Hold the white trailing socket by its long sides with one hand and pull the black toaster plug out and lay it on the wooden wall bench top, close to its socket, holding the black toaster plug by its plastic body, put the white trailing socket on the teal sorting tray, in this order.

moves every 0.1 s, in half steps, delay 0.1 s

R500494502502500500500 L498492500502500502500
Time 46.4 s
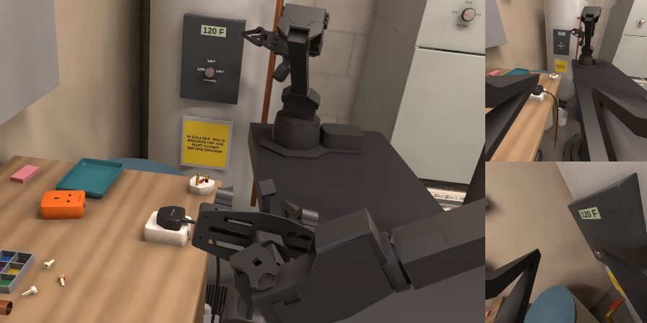C527 R509575602409508542542529586066 L510575378493508599598521505066

R495494489504496498500 L499494508500498502500
R485496472511492495500 L500494520498492500500
R475496451517486492500 L498496536496488498500
R467496432523480490500 L499496550492484495500
R463496417525472489500 L497502564491480491500
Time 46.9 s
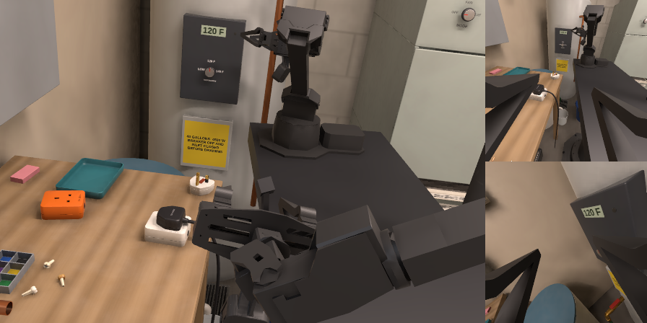C527 R506575597408509537539523590066 L509576382488511599598519509066

R460500409526464487500 L490510577488478485500
R456498405523458488500 L484522589486476478500
R456496407519452488500 L482534595484474476500
R459494413511450491500 L479540596483474474500
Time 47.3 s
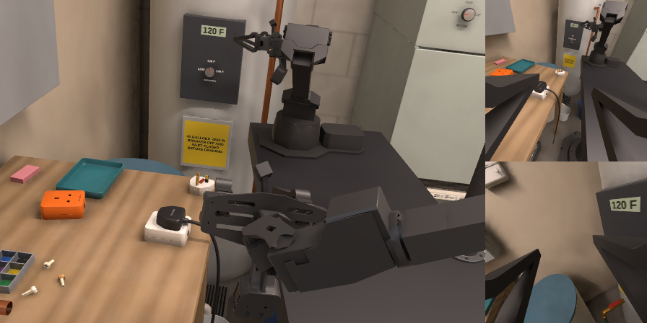C527 R501576585403511523524511596066 L508580392480519596598510519066

R462496419503448492500 L482540593481472472500
R468494428497448494500 L483536587481472474500
R471498436489448493500 L483534579481470476500
R472500441487448493500 L482534574482470478500
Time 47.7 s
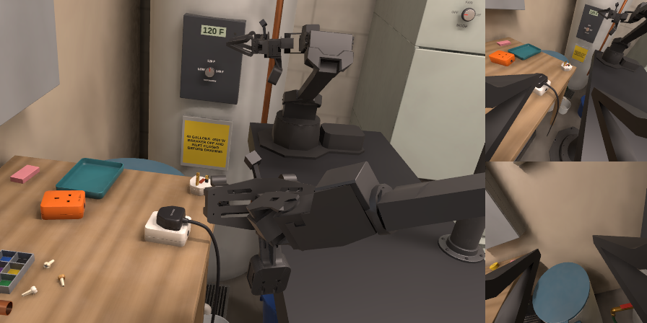C527 R496576573401516497498509600066 L505587405470533589595498533066

R472500441487448491500 L482534570482468478500
R474498441487448491500 L481534566482468480500
R476498441489448491500 L481534560482466482500
R476498441489448491500 L482534556482466482500
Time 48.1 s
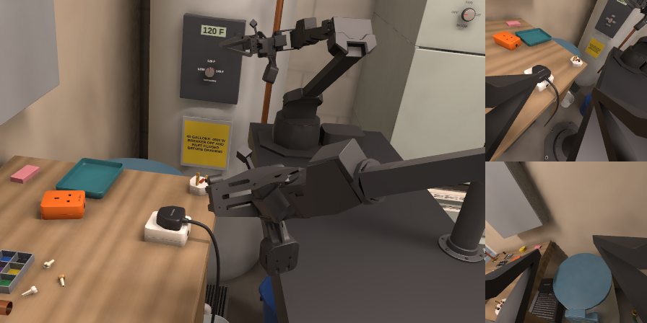C527 R492577563407520470473517595066 L502595414461547579587491548066

R474498441489448491500 L480532554484464484500
R472498439491448491500 L480530552484464484500
R472500441493448491500 L481532548484464484500
R474500441493448491500 L481534544483464486500
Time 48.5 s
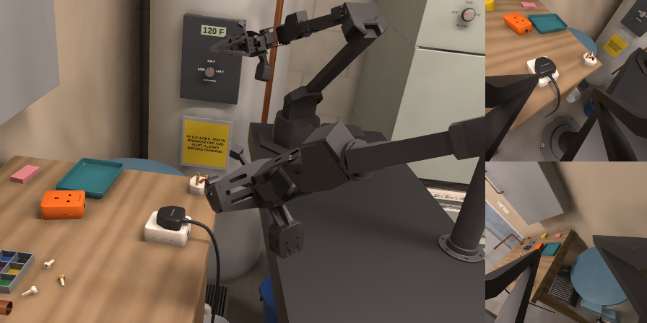C527 R488578553421522442448525581066 L499602422451560563574490567066

R474502441495448489500 L480532538485462486500
R477500437497448492500 L480532534485462488500
R477502435499446492500 L479530530487462489500
R475500433499446494500 L477528528487462491500
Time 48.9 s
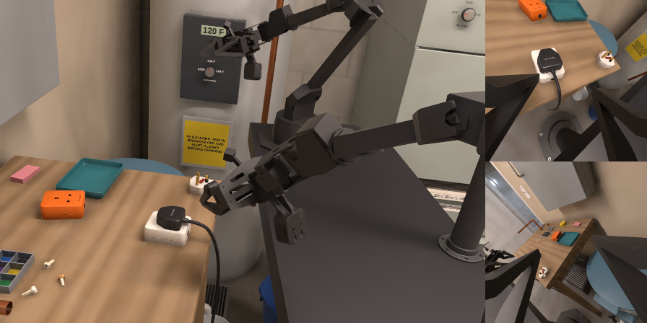C527 R485579545438525426432530567066 L497609426446569548560491580066

R473500433501446494500 L477526526487462491500
R473498431503446494500 L478524522487462491500
R471500430504446496500 L480524520489462491500
R470500428504446498500 L480522516491464491500
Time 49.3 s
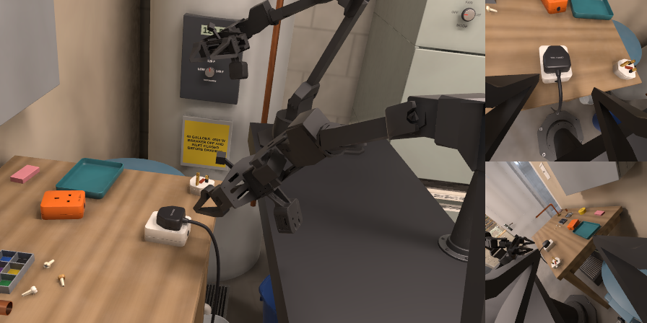C527 R482579535462528412417533546066 L493615429442576531542495591066

R470502424504446500500 L484518516491468493500
R470504422506446503500 L484514514493470493500
R470504420508448505500 L487510513495474493500
R470506420508450505500 L487506511496476496500
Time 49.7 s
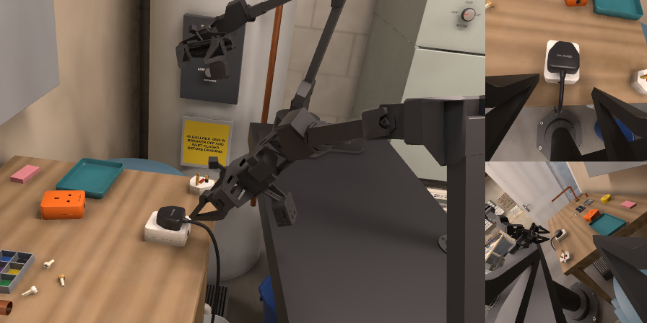C527 R478581524488531406408532522066 L491620430442580516525499597066

R470504420507452507500 L487502509498480496500
R474504425507456509500 L487498509498484498500
R475504431505460509500 L489496507500486498500
R478504439505466509500
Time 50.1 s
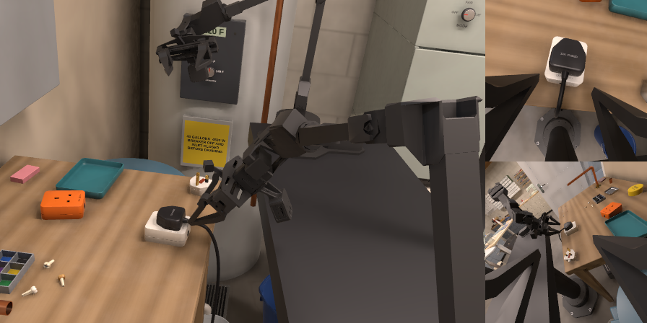C527 R473582511512535407404529499066 L490622430443582507515502599066

R482502448503470508500 L491490505
R485500456503476508500
R488498464501482508500
R491496475501488506500
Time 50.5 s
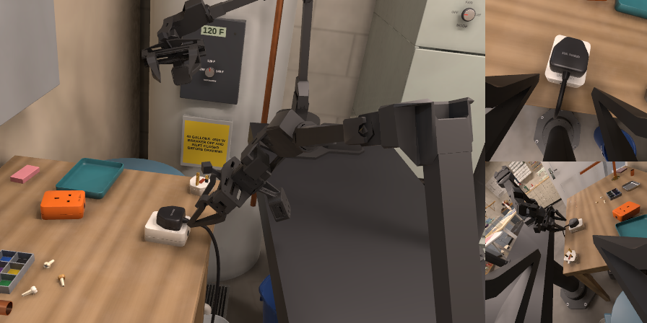C527 R471584505522537410404527487066 L489623430444583505513502599066

hold
hold
hold
L493488505
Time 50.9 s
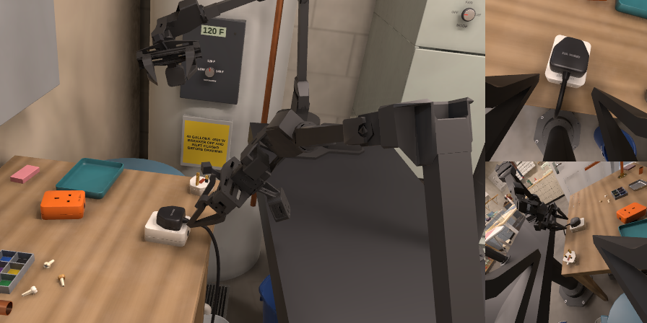C527 R471584503525538411405526484066 L489623430444583505513502599066

L496504502504498498500
L496522498506498497500
L492534495508500497500
L484538496506500497500
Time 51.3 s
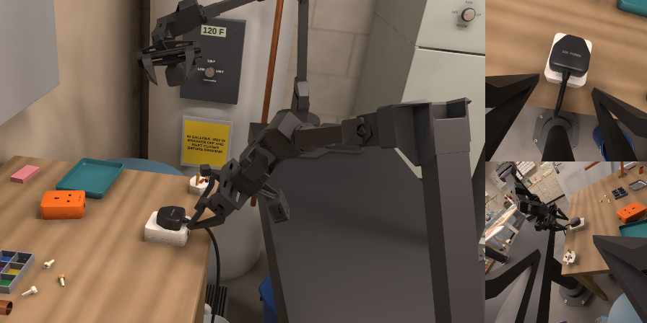C527 R471584503525539411405526484066 L489627430445583507512499599066

L474526503506502499500
L467512510506502501500
L464502514
L466494516506500503500
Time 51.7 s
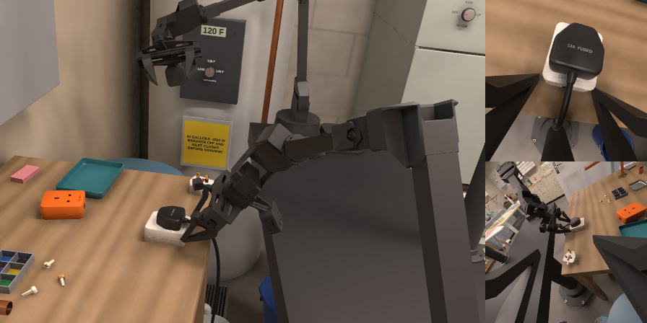C527 R471584503525539411405526484066 L486631429446584508512499599066

L470488515
L474488513
hold
hold
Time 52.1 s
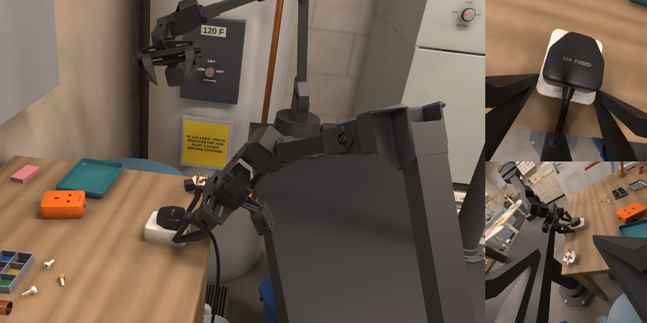C527 R471584503525539411405526484066 L483632430446584508512498599066

hold
L493484511506500503486
hold
hold
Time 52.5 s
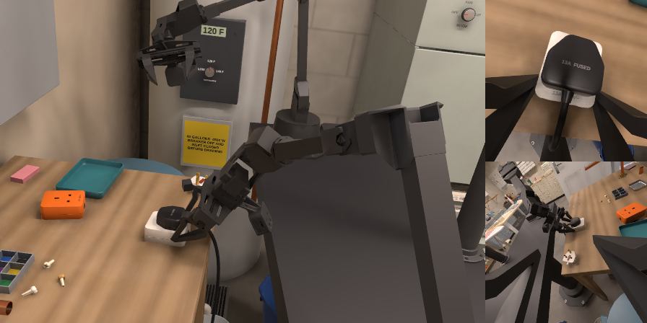C527 R471584503525539411405526484066 L482632430446584508512498599059

L493484509
hold
hold
L493484509504500500490
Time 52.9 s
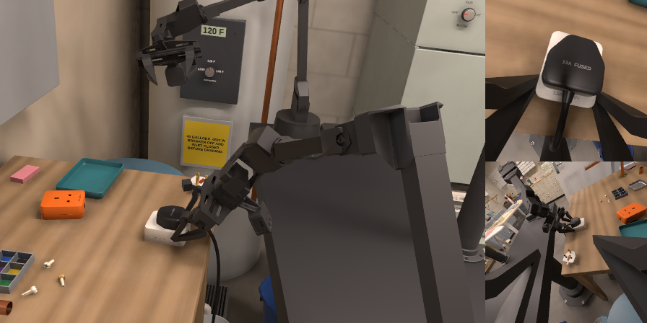C527 R471584503525539411405526484066 L482632430446584508512498599059

R497494492500496504500 L493474509506500503500
R494494483499490506500 L491454509
R491496471501482508500 L491430511508502505500
R487496456503476512500 L488404515511504507500
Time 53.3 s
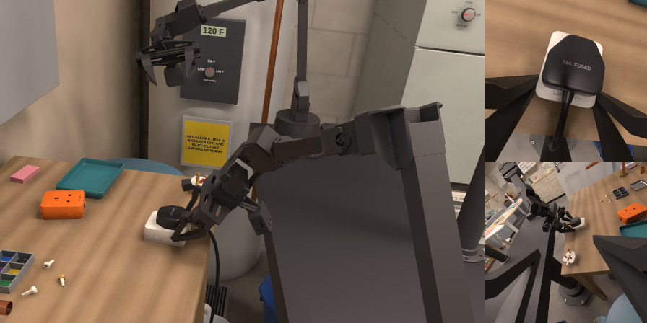C527 R470584501527539412405524481066 L482632430447584508512499599059

R482496440506468517500 L486380521513508507500
R476498425506462521500 L485360529517514510500
R471502412507458525500 L486354535517522510500
R470506404507456527500 L487358543517530510500
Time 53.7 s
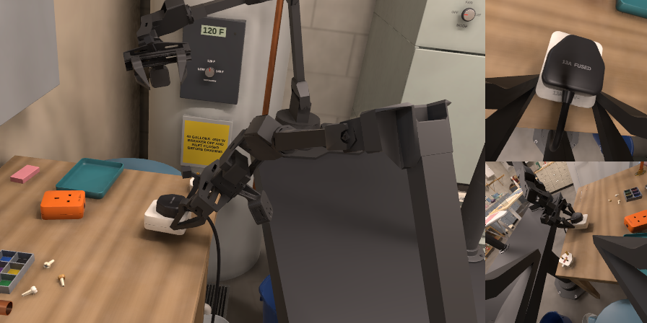C527 R467585492538545420408517466066 L482623432447584512519498598059

R473508400507456529500 L487366549517536510500
R475510399507456531500 L486372551519540510500
R479514399507456531500 L486380551519542510500
R485520402507458529500 L485392549517542510500
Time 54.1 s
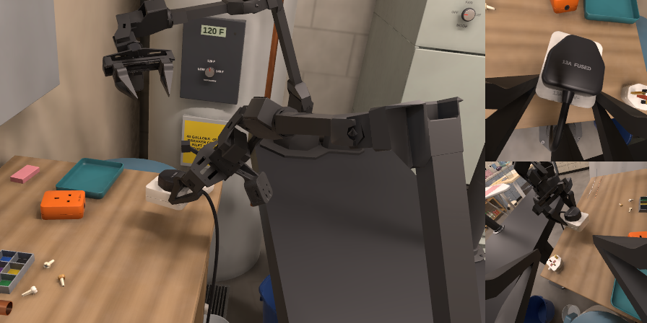C527 R463588477548555432416506446066 L481614438450583524540497592059

R492524411507462527500 L485406547515538510500
R500526422508466523500 L485424543513534507500
R507524434508470521500 L488440537511530505500
R514524445508474515500 L488452533510526505500
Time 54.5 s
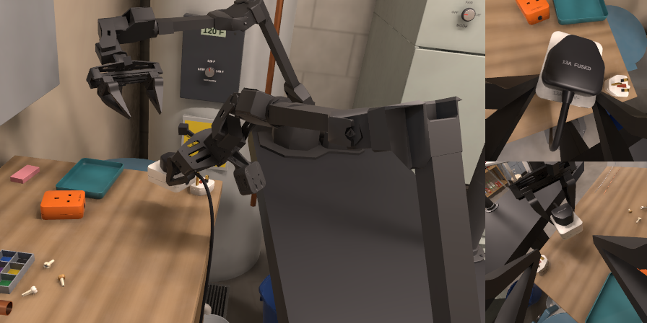C527 R462593465552564444427500432066 L480608444456582535558496582059

R517520458507478513500 L489462527510520505500
R516516467505482509500 L491468525508516503500
R513510477503486506500 L492470519508512503500
hold
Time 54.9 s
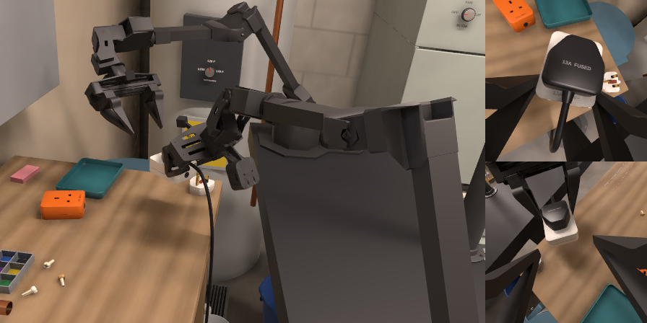C527 R464597459555569452434500425066 L480607446459582541566495575059

hold
L491472509
hold
hold
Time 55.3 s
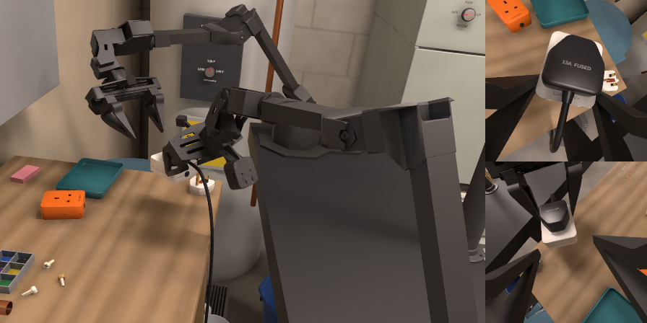C527 R465598459555569453435501424066 L480607447460582541567495574059

hold
hold
hold
hold
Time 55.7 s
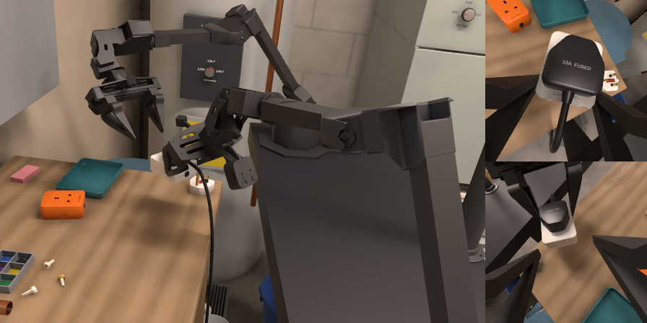C527 R465598459555569453435501424066 L480607447460582541567495574059

hold
hold
hold
hold
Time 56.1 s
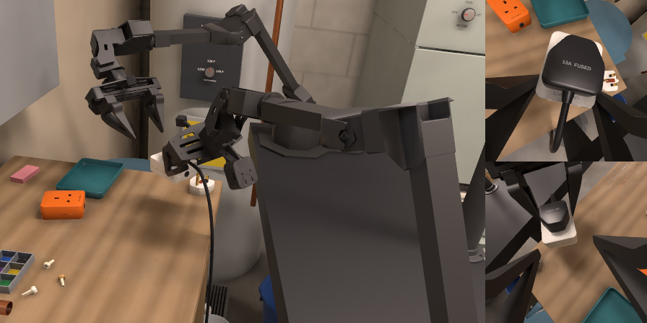C527 R464598459555569453435501424066 L480607447460582541567495574059

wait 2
R508498499
R516508500498500502500
R527516495496500500500
R536510486492500499500
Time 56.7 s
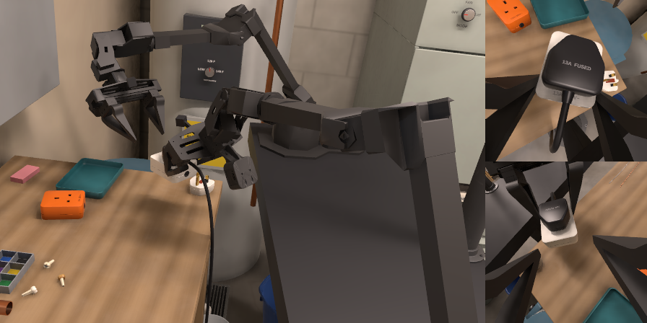C527 R466602459556569454435502424066 L480607447460582541567495574059

R541496474490500501500
R546484465490500503500
R547472461489500505500
R545464461
